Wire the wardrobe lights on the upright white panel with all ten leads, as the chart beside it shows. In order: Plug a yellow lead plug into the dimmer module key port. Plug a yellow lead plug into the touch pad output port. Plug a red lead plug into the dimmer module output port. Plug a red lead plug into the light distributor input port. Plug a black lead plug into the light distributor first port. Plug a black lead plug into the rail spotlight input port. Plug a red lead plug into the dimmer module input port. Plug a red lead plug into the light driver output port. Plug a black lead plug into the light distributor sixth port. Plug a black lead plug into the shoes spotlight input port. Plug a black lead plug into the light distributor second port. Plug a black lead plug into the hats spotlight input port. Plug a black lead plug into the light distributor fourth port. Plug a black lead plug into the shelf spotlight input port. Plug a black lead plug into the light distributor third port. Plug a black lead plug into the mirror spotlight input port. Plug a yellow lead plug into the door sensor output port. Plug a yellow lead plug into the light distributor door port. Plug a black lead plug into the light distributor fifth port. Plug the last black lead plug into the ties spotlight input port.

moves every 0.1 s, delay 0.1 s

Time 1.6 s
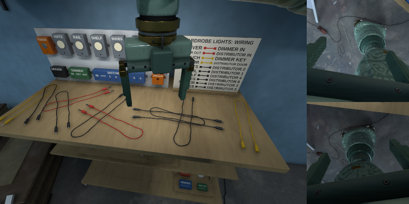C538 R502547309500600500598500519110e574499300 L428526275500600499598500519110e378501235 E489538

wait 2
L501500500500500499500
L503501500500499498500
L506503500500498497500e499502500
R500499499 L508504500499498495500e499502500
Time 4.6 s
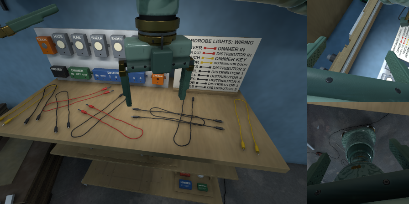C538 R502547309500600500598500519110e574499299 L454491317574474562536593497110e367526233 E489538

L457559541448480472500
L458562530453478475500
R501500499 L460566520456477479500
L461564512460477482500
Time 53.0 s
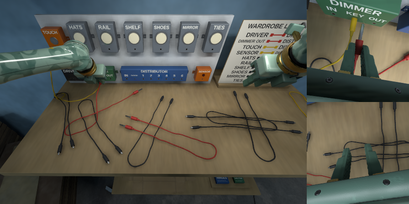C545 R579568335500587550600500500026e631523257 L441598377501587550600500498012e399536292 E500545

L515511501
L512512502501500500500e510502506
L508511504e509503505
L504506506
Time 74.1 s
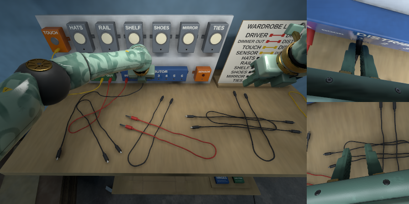C545 R579568335500587550600500500026e631524257 L489604389500585553600500499011e445542304 E500545

hold
hold
L499500503
L499500500502500500513
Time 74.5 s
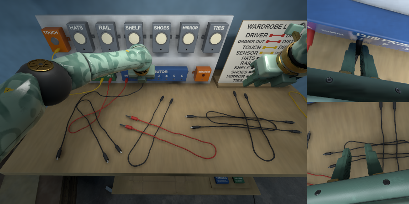C545 R579568335500587550600500500026e631524257 L489604389500585553600500499011e446542304 E500545

hold
hold
hold
L500498498
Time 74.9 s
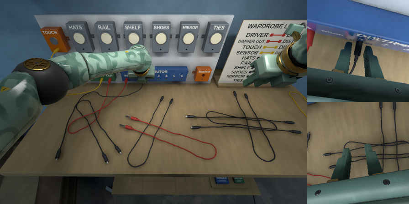C545 R579568335500587550600500500026e631523257 L488604388500584554600500499024e444541304 E500545

L500495497
L499489494
L499483484e483480500
L499479473500502500500e474473499
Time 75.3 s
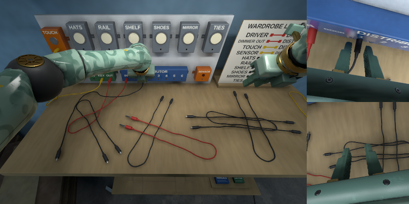C545 R579568335500587550600500500026e631523256 L488602387500584554600500499024e442539304 E500545

L498481463500510500500e461474496
L497486457499518500522e454480493
L495491454499526501500
L494493453499531501500
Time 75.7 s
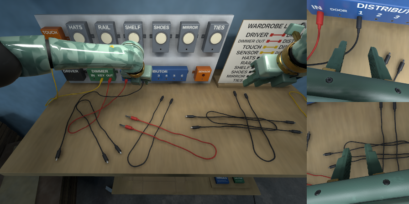C545 R579568335500587550600500500026e631523256 L488594370510584554598500481046e427529302 E500545

L491495453498534501500
L487497453498535501500
L483499454496535503500
L478500455494534505500
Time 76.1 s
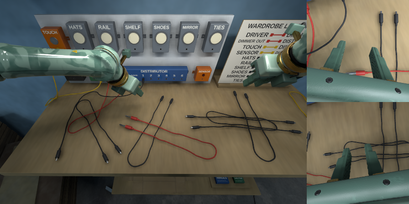C545 R579568335500587550600500500026e631523256 L483592351532585543578502437046e406528295 E500545

L473500458493534508500
L468501461493534510500
L463501465493534512500
L459501469494534513500
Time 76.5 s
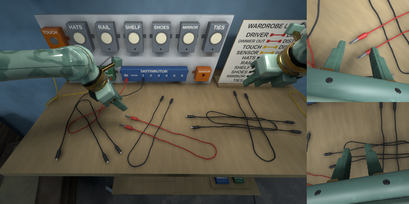C545 R579568335500587550600500500026e631523256 L471592334536591518539503408046e392529287 E500545

L457501472496534514500e486494486
L455501474498535514500
L455501476499535509500
L455502477499534505500
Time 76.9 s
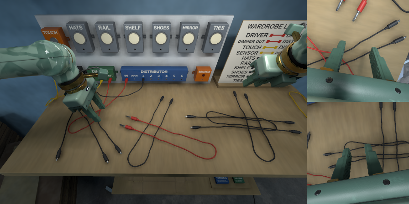C545 R579568335500587550600500500026e631524257 L452593323523597501490503401046e385528280 E500545

L455503478499534502500
L456504477499534501500
L458507476499534501500
L460511476498535500500
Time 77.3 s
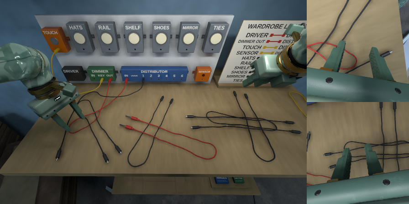C545 R579568335500587550600500500026e631524257 L434594314519598491445502417046e375532269 E500545

L465519476493535496500
L472527478488534493500
L482531483485534493500
L490529489484532495500
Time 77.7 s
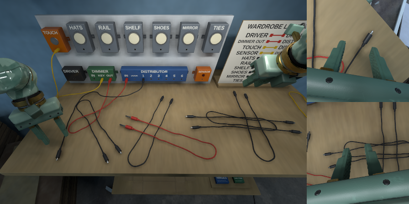C545 R579568335500587550600500500026e631524257 L421603305516594471412501453046e371537262 E500545

L496521494487525497500e514507523
L498512497492517498500e512503518
L499505498496508499500
hold
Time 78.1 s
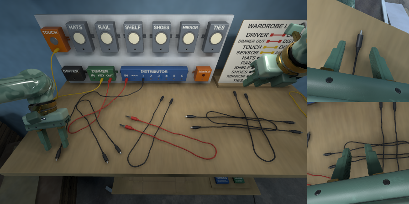C545 R579568335500587550600500500026e631524256 L419611302508587452401501485046e376541271 E500545

hold
L500499500501500501500
hold
hold
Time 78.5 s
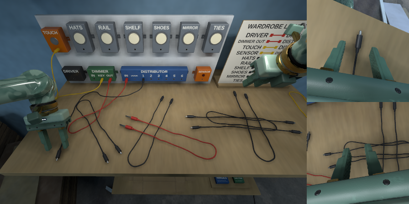C545 R579568335500587550600500500026e631524257 L419611302507587452401500485046e377541272 E500545

L499506498499498500480
L499511495498496500500
L501512492
L502509489
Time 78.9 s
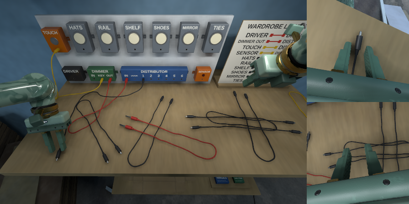C545 R579568335500587550600500500026e631524257 L419614301509587451402500482026e376542271 E500545

L502504492
L501502496500500500475
L500502497
hold
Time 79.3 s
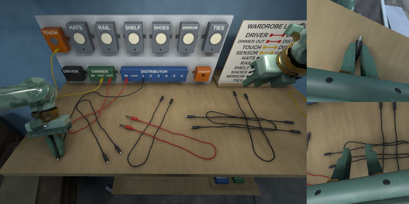C545 R579568335500587550600500500026e631524257 L419615299509587451402500481011e376543270 E500545

hold
L499501498
L499497498
L500492500
L502481504501499500500
